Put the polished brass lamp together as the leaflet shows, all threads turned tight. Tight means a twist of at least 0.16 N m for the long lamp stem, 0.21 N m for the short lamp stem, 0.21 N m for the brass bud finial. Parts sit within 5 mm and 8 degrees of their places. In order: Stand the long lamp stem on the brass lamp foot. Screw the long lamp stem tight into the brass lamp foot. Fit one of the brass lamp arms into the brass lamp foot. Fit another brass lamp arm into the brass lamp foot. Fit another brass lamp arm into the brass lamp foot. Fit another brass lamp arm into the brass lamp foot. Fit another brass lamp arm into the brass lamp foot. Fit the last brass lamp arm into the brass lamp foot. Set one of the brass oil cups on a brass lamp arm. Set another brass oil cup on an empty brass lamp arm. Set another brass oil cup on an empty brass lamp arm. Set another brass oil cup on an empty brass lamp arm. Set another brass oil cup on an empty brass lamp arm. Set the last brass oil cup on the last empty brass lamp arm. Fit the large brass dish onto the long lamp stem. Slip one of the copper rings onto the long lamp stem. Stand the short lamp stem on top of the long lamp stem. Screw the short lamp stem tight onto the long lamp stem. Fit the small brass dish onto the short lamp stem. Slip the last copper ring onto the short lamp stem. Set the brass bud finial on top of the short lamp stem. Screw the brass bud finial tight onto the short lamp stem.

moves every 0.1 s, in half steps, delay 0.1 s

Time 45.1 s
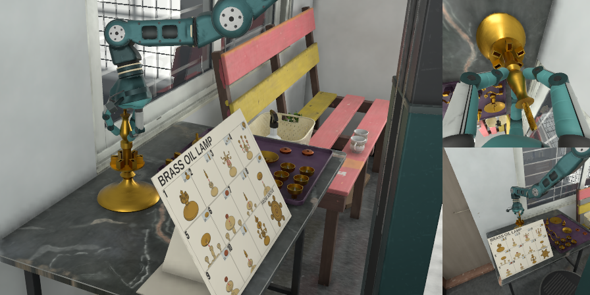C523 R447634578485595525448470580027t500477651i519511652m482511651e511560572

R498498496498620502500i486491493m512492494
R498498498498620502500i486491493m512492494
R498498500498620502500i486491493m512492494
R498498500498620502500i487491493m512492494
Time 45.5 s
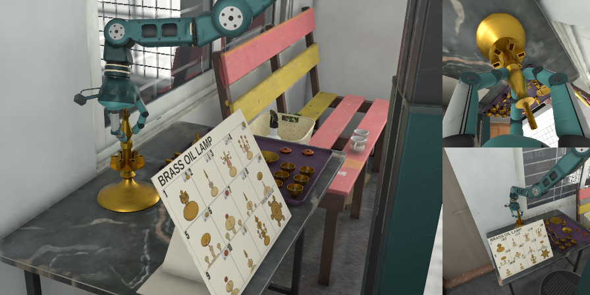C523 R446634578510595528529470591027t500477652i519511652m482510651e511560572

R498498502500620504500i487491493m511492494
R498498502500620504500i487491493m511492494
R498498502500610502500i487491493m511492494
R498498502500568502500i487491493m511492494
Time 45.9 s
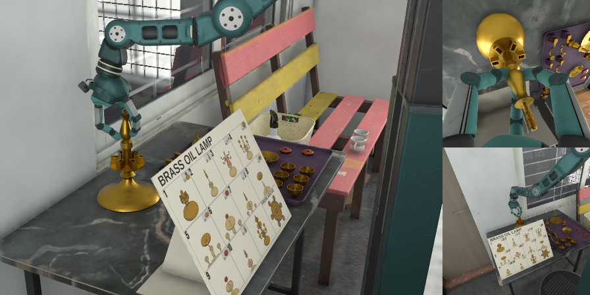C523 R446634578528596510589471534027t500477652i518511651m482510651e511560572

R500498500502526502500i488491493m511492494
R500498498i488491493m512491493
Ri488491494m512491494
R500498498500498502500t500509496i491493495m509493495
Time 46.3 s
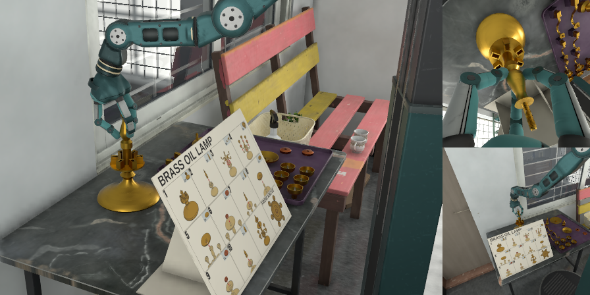C523 R446634578529596501596471505027t500477652i518510651m482510651e511560572

Rt500503499i497498499m503498499
Rt500499500i501500500m499500500
R500498498500498500500t500499500m499501500
R500498498500490500500t500498500i501501500m498501500
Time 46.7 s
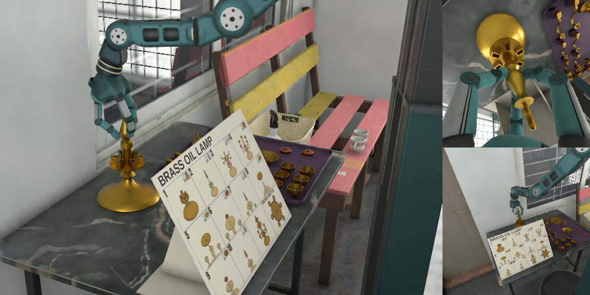C523 R446634578529596501596471505029t500475652i519511652m481511652e511560572

R500500498500450500500t500498500i502501500m498501500
R500500496500408502500m498501500
R500500496500390502500
R502500496500394500500t500501500i501501500m498501500
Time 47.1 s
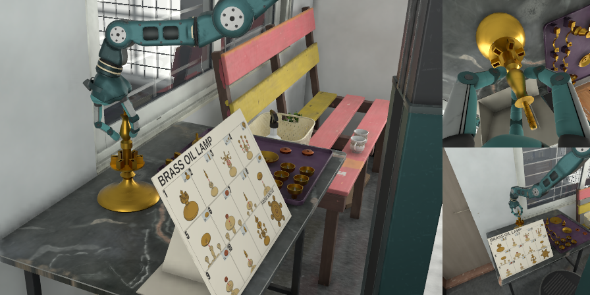C523 R447634578527596511588471539034t500473652i521512652m479512651e511560572

R500500498500432500500
R498500500498474500500
hold
hold
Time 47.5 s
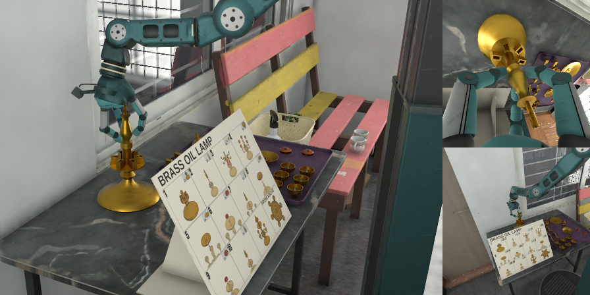C523 R446634577517596523557471577036t500474652i523513652m478513652e511560572

R500498500
Rt500499500i501501500m499501500
Rt500504501i497498501m502499501
R500500500500502500500
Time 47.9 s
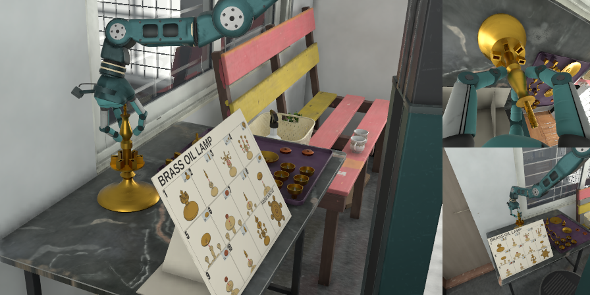C523 R446634577517596522557472577036t500473652i523513652m477513652e511560572

Rt500505500i496498500m503498501
R500500500500502500500i500500499m504498500
R500502502500526500500t500501499m505497500
R500502504502570500500t500514494i483490492m515491492
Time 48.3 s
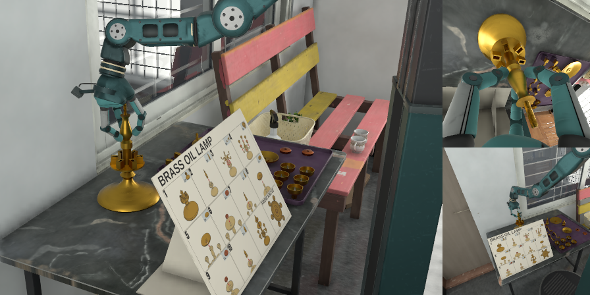C523 R446634577517596522558472576031t500477653i521512653m480512653e511560572

R500500506502604500500t500524488i470483482m526485483
R498498506500614500500t500527486i469482480m527485480
R498498504500590502500t500529484i467481477m529483478
R500498504500544502500t500532481i464479473m532481474
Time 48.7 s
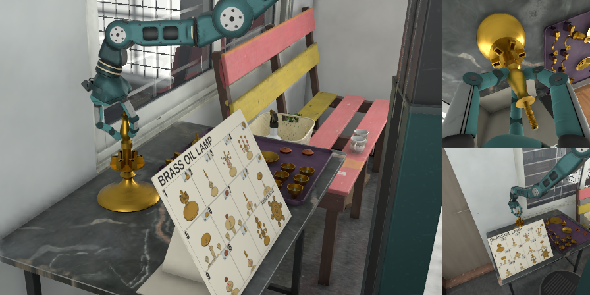C523 R446634578528596507593471524026t500478652i519511652m483510651e511560572

R500498502t500531482i465479474m531482475
Rt500527485i470482480m527484481
Rt500530483i467480476m530482477
Rt500516493i481489491m517490491
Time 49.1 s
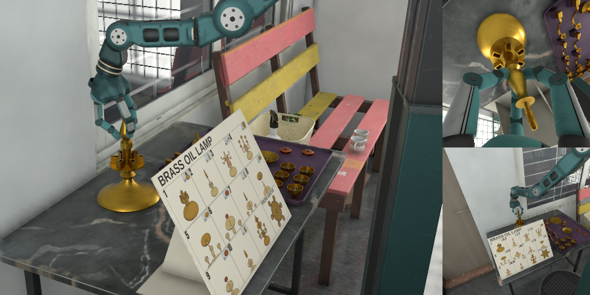C523 R446635578528596501596472506025t500478652i519511651m484510651e511560572

Rt500501500i499500500m501500500
Rt500499500i501500500m499500500
R500498502500498500500t500499500i501501500m499501500
Rt500499499i501501499m499501499
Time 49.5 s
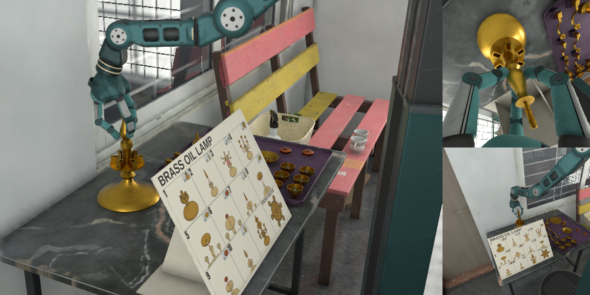C523 R446634578528596502596472506030t500476653i521512652m482511652e511560572

Rt500498499i502501499m499501499
R502500500500498500500t500492499i507504500m492505500
Rt500492500m490506500
R500500498500488500500m492505501
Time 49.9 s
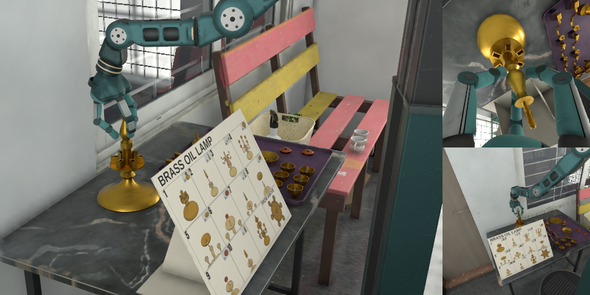C523 R446634578528596502596472508040t500471652i524514652m477513652e511560572

R500500498500468500500m497502500
R502500498496442508500
R506502498490420522500
R508500500482414532500
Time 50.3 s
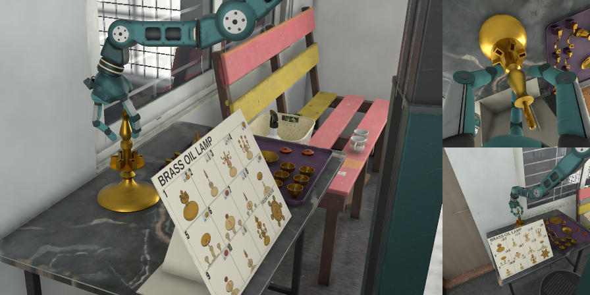C523 R446634578522597508590476537049t500467652i528516652m472516652e513562573

R508500504476420532500
R504500506478440524500
R498500504488472512500
hold
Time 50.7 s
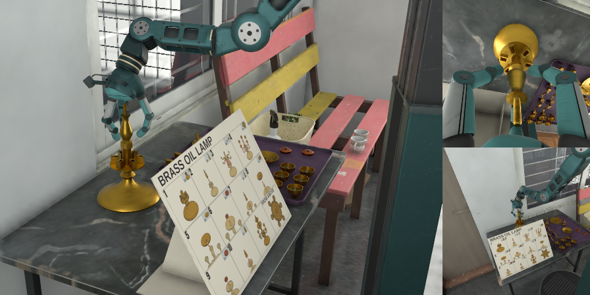C523 R447634578499600500562501579049t500467652i528516652m472516652e522569577

hold
hold
Rt500506500i496498500m504498500
Rt500511500i491495500m509495500
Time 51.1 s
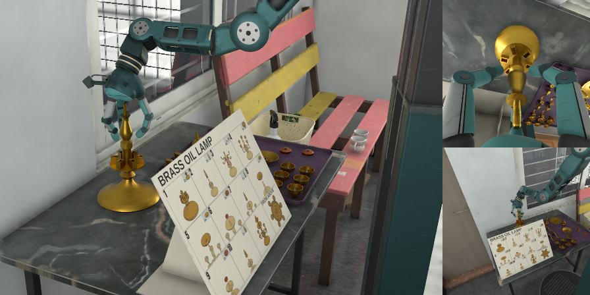C523 R447634578499600499561501579048t500467652i528516652m472516652e522569578

Rt500512500i490494500m509495500
R500500500500502500500t500502500i496498500m504498500
Rt500509496i490494495m510494495
R502502500500502498500t500520490i477486486m522487487
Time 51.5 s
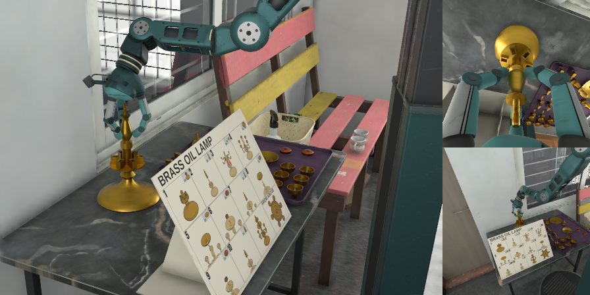C523 R447634578499600499562501578032t500476653i521512653m480512652e522569578

Rt500529483i466480474m532481476
R502500500500510500500t500523488i472484482m525486484
R502500500500548500500m524486485
R502500500500588500500t500525486i470482479m527484481
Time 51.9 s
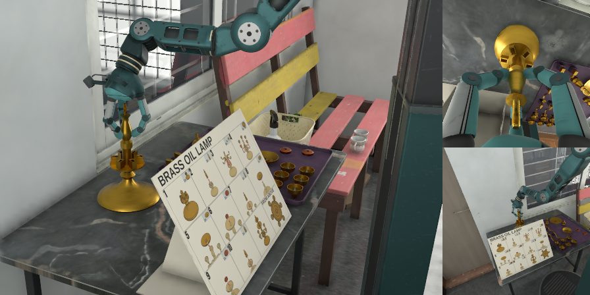C523 R447634578500600499568501573026t500478651i519511651m482510650e522569578

R502500500500604500500t500528484i467481475m530482477
R502500500500602500500t500531481i464479471m533481473
R502500500500572502500m533481474
R502502502502534502500
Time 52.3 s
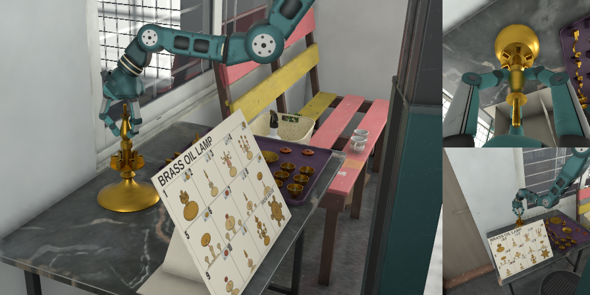C523 R446634578499600499599501513025t500479651i519511651m483510650e530574573

Ri464479471
R502502502500506498500
hold
Rt500527484i467480475m529483479
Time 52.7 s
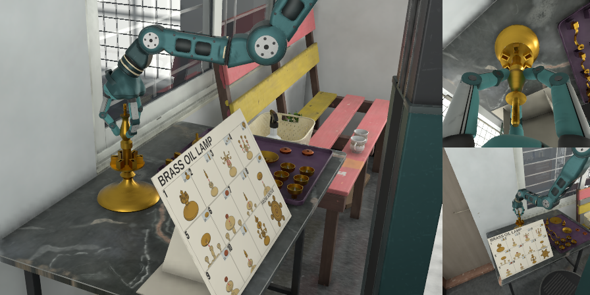C523 R447634578499600500600501506025t500479651i519511651m484509649e531575572

Rt500513494i484490491m514492492
R502502502500504500500t500499500i500500501m501500500
Ri501500500m499500500
R500504502500502500500t500499500i501501500m499501500
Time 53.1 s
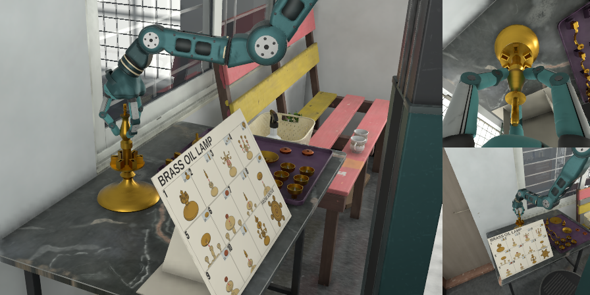C523 R447634578499600500600501506028t500477651i520511651m483510650e531575572

R500504500t500499500i502501500m499501500
R500502500500500498500t500497500i503502500m497502500
Rt500493500i508504500m492505501
R500500500500498500500t500491500i506504501m491505502
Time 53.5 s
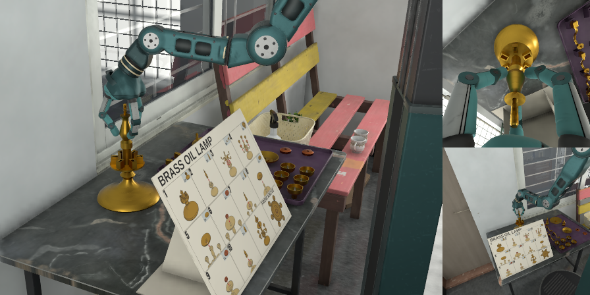C523 R447634578499600500600501506033t500474652i522513651m480511650e531575572

R500500500500474500500t500494501
R500500502500440500500t500498501i502501501
R500498502500412500500
R498498502500396500500
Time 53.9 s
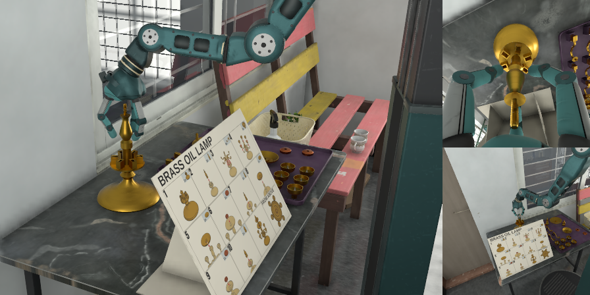C523 R447635578500600500594500535048t500467653i528516652m472516652e530574573

R496500500498390500500
R496500500498392500500
R498498500498422502500
R500496500498466500500
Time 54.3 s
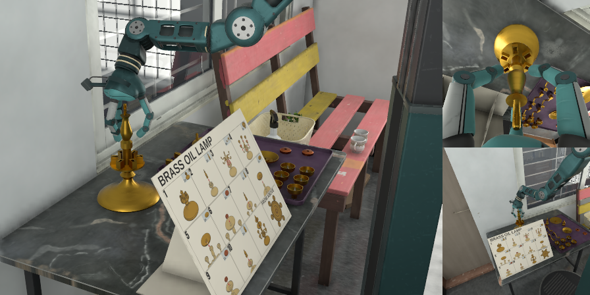C523 R447635578500600500542501591048t500467653i528516652m472516652e519567579

R502498500
R502500500500500500500
hold
Rt500501500
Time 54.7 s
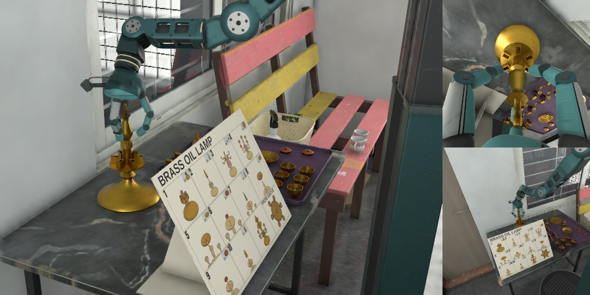C523 R447634578500600499535501594048t500467653i528516652m472516652e516564580

Rt500507500i495497500m504497500
Rt500512500i490494500m509495500
R500500500500502500500t500512500i490494500m510494500
Rt500506500i496498500m508495500
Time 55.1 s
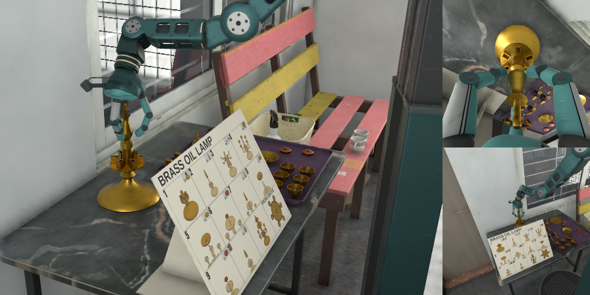C523 R447635578500600499535501594034t500476653i522513653m477513652e516564580

Rt500500499i501500499m504498500
R502500500500502500500t500509496i488493495m508495496
Rt500521490i474485486m521488487
R500500500500502500500t500526487i468481480m527484482
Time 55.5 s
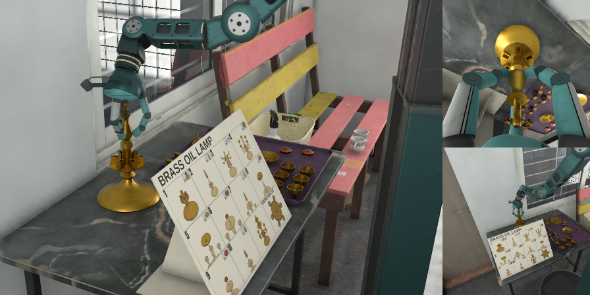C523 R447634578499600499537501593029t500478652i521512653m482511652e517564580

R500500500500524500500i469482479m527484481
R500500502500558498500t500525487i469482480
R500500502500584498500t500527485i466480477m530483479
R502502502502600500500t500530483i463478473m532482476
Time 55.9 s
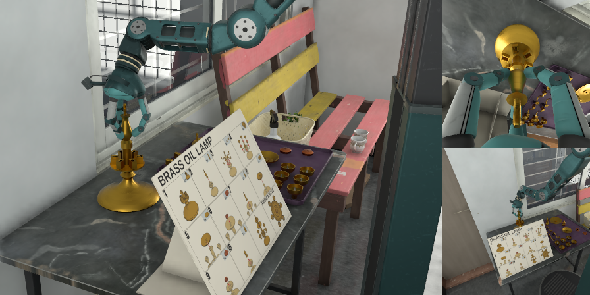C523 R447634578500600499560501580026t500480652i520512652m483510651e520567579

R502502502500580502500t500531481i461477469m534480473
R502504502500540502500m533481474
Rt500529482i462478471m532482475
Rt500528483i463478472m532482476
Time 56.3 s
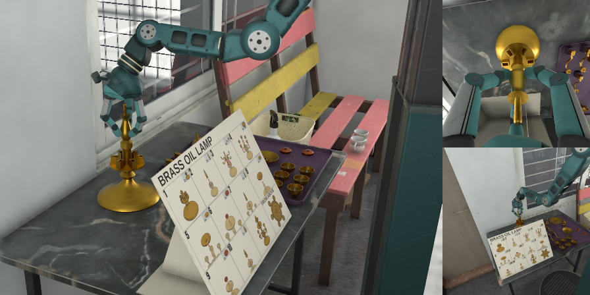C523 R446634577498600499587502548024t500481652i520512652m484509651e528573575

Rt500526484i465479474m530483478
Rt500513494i481489491m516491492
R504506504500508498500t500499500i499500500m501500500
Ri501500500m499500500
R502506504t500499500i501501500m499501500
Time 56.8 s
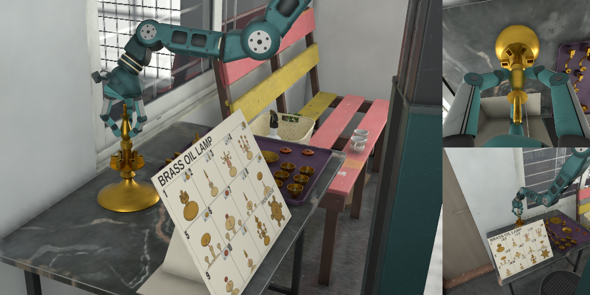C523 R447634577499600499588501547027t500479652i521512653m483510651e528573575

R500506504500506500500t500500499i501501500m498501500
Rt500499500i502501500m497502500
R502490502500500498500t500493500i506503500m492504501
R502470502502494498500t500491500m491505501
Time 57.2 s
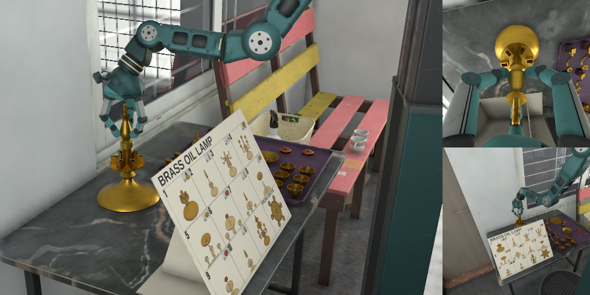C523 R447634578499600499589501545032t500476652i523513653m480511651e528573575

R498442502502472500500i502501500m494503501
R500420500504440500500t500498500m498501501
R500410500506418504500
R502414500506410506500
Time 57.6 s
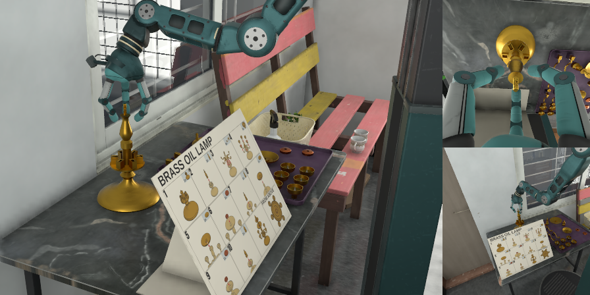C523 R447621578499600502572500570045t500469652i527515653m473515652e526572576

R518442516508406508500
R542480540510406510500
R562520562514418512500
R572550578518432516500
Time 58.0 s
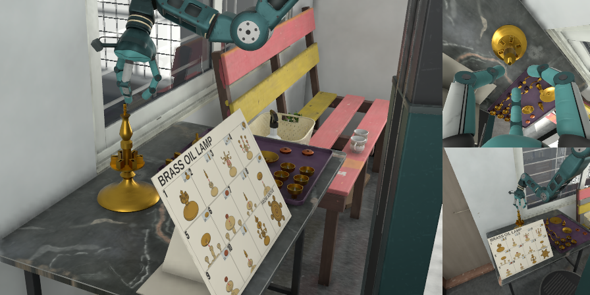C523 R453611584488599505513496599044t500469652i526515653m474515653e523569580

R572570586522442518500
R566578590528444518500
R558580590530440510500
R548580590530434498500
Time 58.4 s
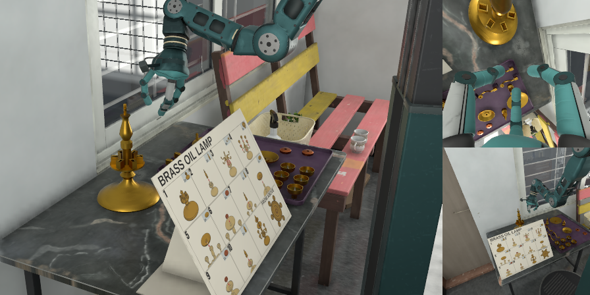C523 R467626603471595514470477593044t500470652i526515653m474515653e536576583

R538578590526426488500
R530574590520420478500
R526558576514426476500
R520542558508438478500
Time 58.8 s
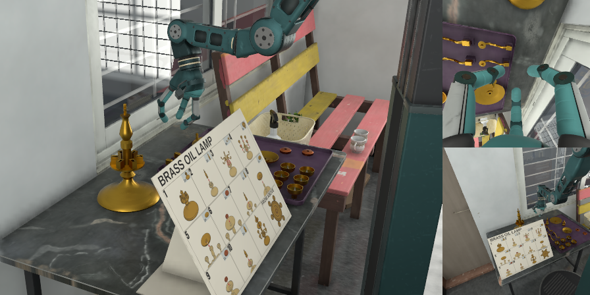C523 R475643622472595513424470558044t500470652i526515653m474515653e535574589

R512524534506460486500
R504506514504482494500
R502500502
hold
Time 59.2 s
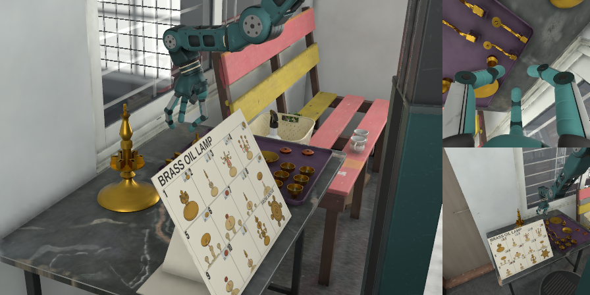C523 R478647628477597509410476537044t500470652i526515653m474515653e529569595

hold
hold
hold
R498500500
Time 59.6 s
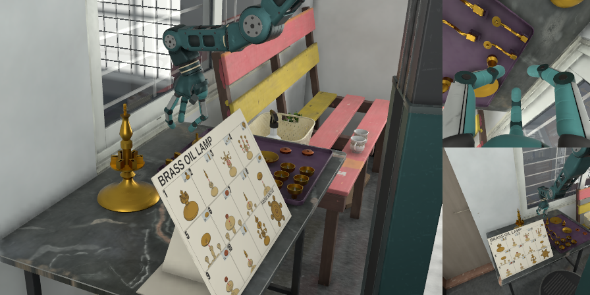C523 R478647628477597509410476537044t500470652i526515653m474515653e529569595

hold
hold
hold
R498504500
R500518500e498516502
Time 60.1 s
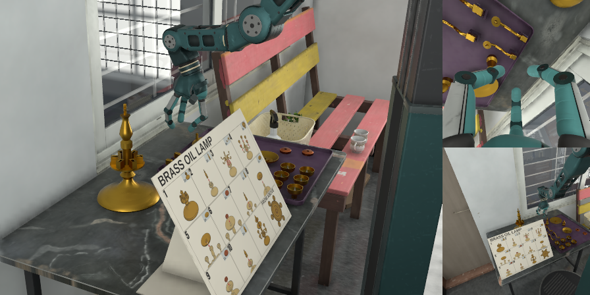C523 R478647628477597509410476537044t500470652i526515653m474515653e528568595

R500534500e498532502
R500548500e496538502
R498548500e496536504
R500542500e498538502
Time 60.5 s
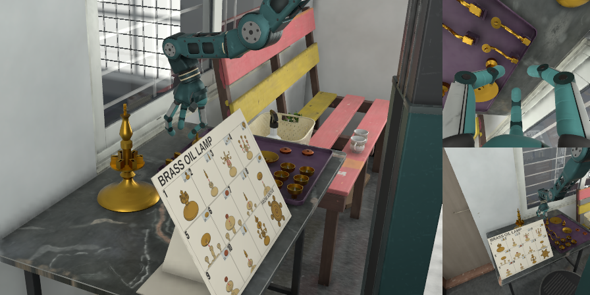C523 R478654628477597509410476537044t500470652i526515653m474515653e528573595

R500536500e500540500
R502534500e502542500
R502526498e504544498
R500512500e504528498
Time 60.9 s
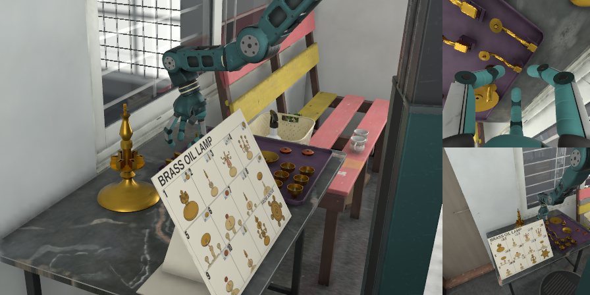C523 R478663628478597509410476537044t500470652i526515653m474515653e528582595

hold
hold
hold
hold
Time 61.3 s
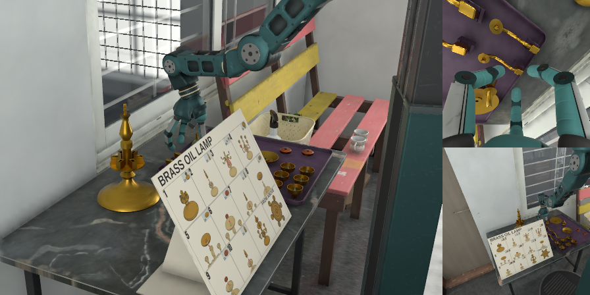C523 R478664628477597509410476537044t500470652i526515653m474515653e528585595

Rt500514500i489494500m511494500
Rt500520498
Rt500529487
Rt500532476
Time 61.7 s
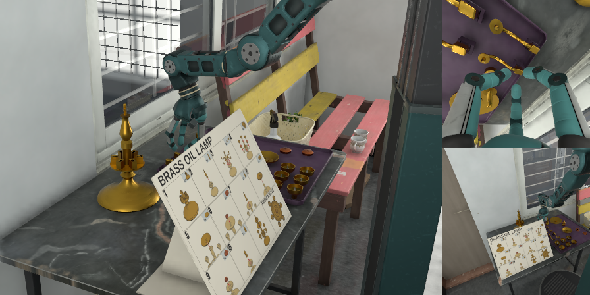C523 R478664628477597509410476537021t500485651i518510653m482510653e528585595

Rt500529475
Rt500522479
Rt500517483
Rt500512486
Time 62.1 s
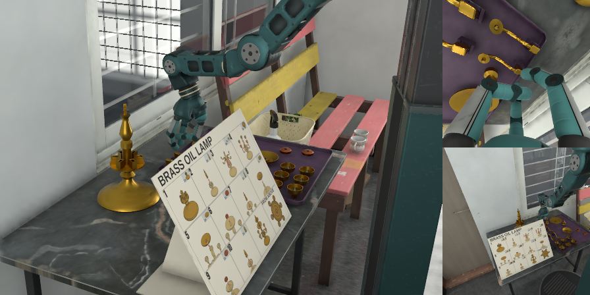C523 R478664628477597509410476537021t500520622i515509653m484509653e528585595

Rt500506487
Rt500502491
Rt500500495
Rt500499495
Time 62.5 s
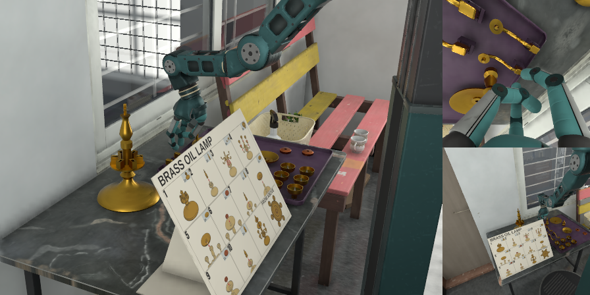C523 R478664628477597509410476537027t500529607i515509653m484509653e528585595

hold
R500508498500502500500
R500518498
R498528498500502500500
R498532500
